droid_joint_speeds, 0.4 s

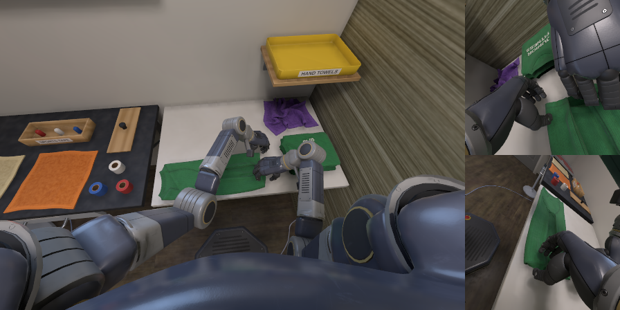R joints 22 0 -5 97 37 -99 -90, 354 -178 862, 0 0 -100, 20 98 0, 37, tips 15 21 124, 21 72 125, 4 73 125, -12 73 122, -28 75 109. L joints -43 41 21 46 17 -64 -60, 488 -169 862, 0 1 -100, -19 98 1, 37, tips 15 -20 124, 21 -72 126, 4 -73 125, -12 -73 121, -27 -76 109. Torso joints 692. Base. Head -6 60. Camera 100 -9 1536, 49 -5 -87, -11 -99 0

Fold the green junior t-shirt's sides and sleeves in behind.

[0.00, 0.01, 0.00, -0.01, 0.00, -0.01, -0.03, 0.62, 0.000, 0.000, 0.000, 0.000, 0.000, 0.000, 0.000, 0.000, 0.000, 0.000, 0.000, 0.000, 0.000, 0.000, 0.000, 0.01, 0.05, 0.00, -0.10, 0.02, 0.04, -0.05, 0.61, 0.000, 0.000, 0.000, 0.000, 0.000, 0.000, 0.000, 0.000, 0.000, 0.000, 0.000, 0.000, 0.000, 0.000, 0.000, 0.000, 0.000, 0.000, 0.000, 0.00, 0.00]
